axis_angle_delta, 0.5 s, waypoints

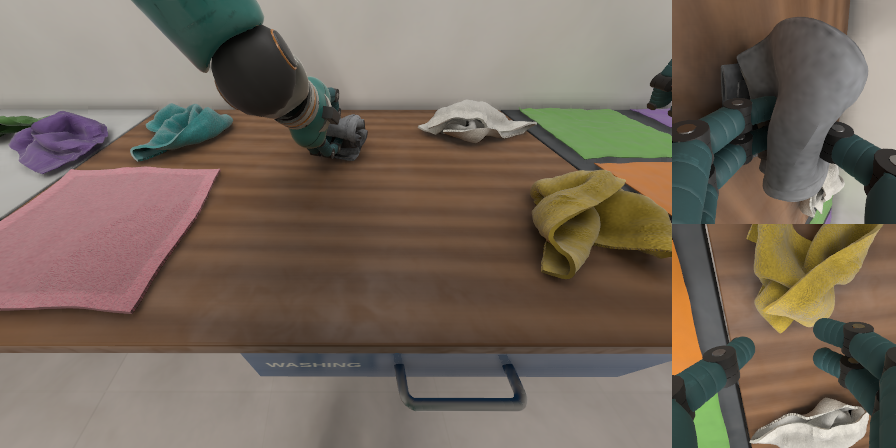R 457 -384 950, 0 18 -98, 0 98 18, 40, tips 0 -29 145, 12 28 146, -12 28 147. L 619 5 845, 77 -29 -57, 54 -19 82, 14, tips 0 21 145, 12 -10 146, -12 -10 146. Base. Head 0 45. Camera 189 0 1035, 71 0 -71, 0 -100 0

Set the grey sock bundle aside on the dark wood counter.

right position: 0.0 0.0 0.1; rotation: 0.22 -0.98 0.02 0.1; thumb: 0.0 0.0 0.0; index: 0.0 0.0 0.0; middle: 0.0 0.0 0.0
left position: 2.2 -0.3 -0.4; rotation: -0.01 -0.05 1.00 1.2; gripper: 0.0; thumb: 0.0 -0.9 -0.3; index: 0.0 0.6 -0.2; middle: 0.0 0.6 -0.2
base: 0.0 0.0 0.0
